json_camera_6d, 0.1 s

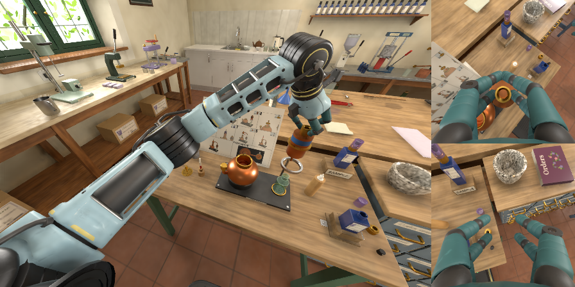R 625 172 349, 34 31 89, 81 38 -44, 39, tips 19 -28 131, 19 28 131, -19 28 131, -19 -28 131. L 278 -54 421, 53 48 70, 37 61 -70, 0, tips 19 3 130, 19 -6 131, -19 -18 130, -19 18 130. Base. Head 16 41. Camera 588, 0 -75 -66
{"right": {"position": [0.625, 0.172, 0.349], "rotation": [0.477, -0.870, 0.125, 0.812, 0.381, -0.442], "gripper": 0.039, "thumb": [0.019, -0.028, 0.131], "index": [0.019, 0.028, 0.131], "middle": [-0.019, 0.028, 0.131], "ring": [-0.019, -0.028, 0.131]}, "left": {"position": [0.278, -0.054, 0.421], "rotation": [0.766, -0.627, -0.143, 0.368, 0.610, -0.702], "gripper": 0.000, "thumb": [0.019, 0.003, 0.130], "index": [0.019, -0.006, 0.131], "middle": [-0.019, -0.018, 0.130], "ring": [-0.019, 0.018, 0.130]}, "base": [0.000, 0.000, 0.000], "head": [0.278, 0.717]}

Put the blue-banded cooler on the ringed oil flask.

{"right": {"position": [0.624, 0.171, 0.349], "rotation": [0.476, -0.870, 0.125, 0.812, 0.381, -0.442], "gripper": 0.039, "thumb": [0.019, -0.028, 0.131], "index": [0.019, 0.028, 0.131], "middle": [-0.019, 0.028, 0.131], "ring": [-0.019, -0.028, 0.131]}, "left": {"position": [0.289, -0.029, 0.438], "rotation": [0.766, -0.621, -0.164, 0.345, 0.613, -0.711], "gripper": 0.000, "thumb": [0.019, -0.016, 0.118], "index": [0.019, 0.023, 0.110], "middle": [-0.019, 0.012, 0.115], "ring": [-0.019, -0.011, 0.115]}, "base": [0.000, 0.000, 0.000], "head": [0.276, 0.717]}
